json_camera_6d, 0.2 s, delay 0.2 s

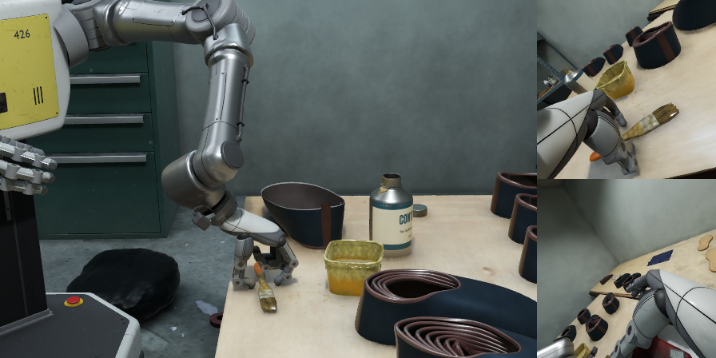R -325 -28 1202, 89 21 40, 34 26 -90, 104, tips 9 -10 133, 25 112 135, 7 113 135, -11 113 131. L -6 184 1461, 7 94 33, -98 12 -15, 18, tips 16 -26 122, 17 -74 123, 6 -47 80, -11 -43 71. Camera 644, -3 -95 -32
{"right": {"position": [-0.325, -0.028, 1.202], "rotation": [0.293, -0.943, -0.159, 0.340, 0.258, -0.904], "gripper": 0.104, "thumb": [0.009, -0.010, 0.133], "index": [0.025, 0.112, 0.135], "middle": [0.007, 0.113, 0.135], "ring": [-0.011, 0.113, 0.131]}, "left": {"position": [-0.006, 0.184, 1.461], "rotation": [0.181, 0.309, -0.933, -0.981, 0.125, -0.149], "gripper": 0.018, "thumb": [0.016, -0.026, 0.122], "index": [0.017, -0.074, 0.123], "middle": [0.006, -0.047, 0.080], "ring": [-0.011, -0.043, 0.071]}}

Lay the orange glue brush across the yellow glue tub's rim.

{"right": {"position": [-0.325, -0.028, 1.202], "rotation": [0.293, -0.943, -0.158, 0.340, 0.257, -0.905], "gripper": 0.104, "thumb": [0.009, -0.010, 0.133], "index": [0.025, 0.112, 0.135], "middle": [0.007, 0.113, 0.135], "ring": [-0.011, 0.113, 0.131]}, "left": {"position": [-0.006, 0.185, 1.462], "rotation": [0.182, 0.311, -0.933, -0.981, 0.127, -0.149], "gripper": 0.008, "thumb": [0.017, -0.033, 0.122], "index": [0.018, -0.066, 0.124], "middle": [0.006, -0.047, 0.081], "ring": [-0.011, -0.043, 0.071]}}
